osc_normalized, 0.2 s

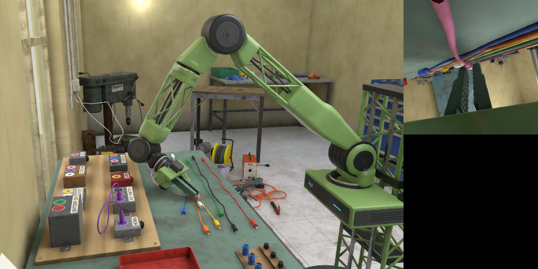R 692 158 870, -67 58 -47, -65 -76 0, 10. Base. Camera 882 1216 1374, -18 -95 -27, -98 18 2

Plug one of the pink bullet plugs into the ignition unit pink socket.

[0.002, 0.000, 0.088, 0.000, 0.000, 0.000, 1.00, 0.000, 0.000, 0.000]
